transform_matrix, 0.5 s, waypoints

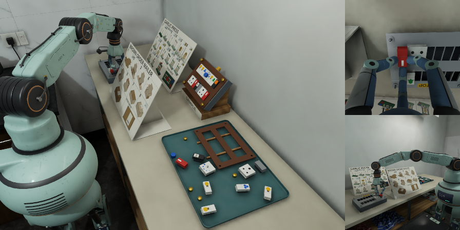R 581 -348 68, -4 9 -99, 92 -39 -7, 19, tips 0 -19 146, 16 10 146, -13 8 145. Base. Camera -752 -238 792, 73 -25 -64, -32 -95 0
matrix: 0.399 0.916 -0.040 0.581 0.914 -0.394 0.094 -0.348 0.070 -0.074 -0.995 0.068; gripper: 0.019; thumb: 0.000 -0.019 0.146; index: 0.016 0.010 0.146; middle: -0.013 0.008 0.145
base: 0.000 0.000 0.000

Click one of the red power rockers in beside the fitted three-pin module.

matrix: 0.399 0.916 -0.041 0.581 0.914 -0.394 0.094 -0.348 0.070 -0.074 -0.995 0.068; gripper: 0.034; thumb: 0.000 -0.027 0.146; index: 0.024 0.013 0.146; middle: -0.021 0.013 0.145
